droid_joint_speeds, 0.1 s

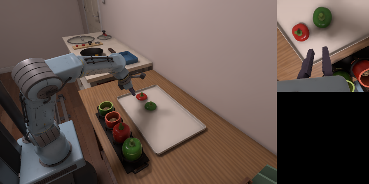R joints 72 29 90 112 -71 66 -138, 518 -64 114, 39 -15 -91, -35 -94 0, 22. Torso joints 298. Camera 223 -631 587, 40 70 -59, 87 -50 0

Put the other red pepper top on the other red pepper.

[-0.85, 0.35, -0.43, -0.31, -0.32, 0.07, -0.02, 0.70, -0.002]
